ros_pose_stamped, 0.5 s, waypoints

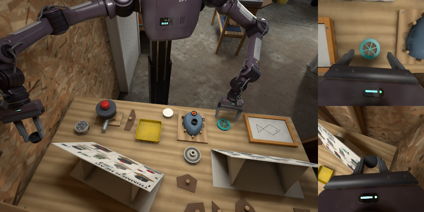R 562 -606 334, 54 7 -84, 13 -99 1, 38. L 462 265 65, 29 -13 -95, -40 -92 0, 100. Base. Camera 950 -258 902, -60 15 -78, 21 98 3
right_pose: {position: {x: 0.5623, y: -0.6061, z: 0.3337}, orientation: {x: -0.956, y: -0.064, z: -0.286, w: 0.016}}
right_gripper: {position: 0.0375}
left_pose: {position: {x: 0.4623, y: 0.2651, z: 0.0647}, orientation: {x: 0.966, y: -0.203, z: 0.157, w: 0.035}}
left_gripper: {position: 0.0999}
base: {forward: 0.0000, left: 0.0000, turn_left: 0.000}

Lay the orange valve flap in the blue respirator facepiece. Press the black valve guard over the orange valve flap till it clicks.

right_pose: {position: {x: 0.5984, y: -0.4992, z: 0.3786}, orientation: {x: -0.951, y: -0.118, z: -0.282, w: 0.036}}
right_gripper: {position: 0.0229}
left_pose: {position: {x: 0.4634, y: 0.2691, z: 0.0592}, orientation: {x: 0.966, y: -0.203, z: 0.158, w: 0.034}}
base: {forward: -0.0001, left: 0.0000, turn_left: 0.000}
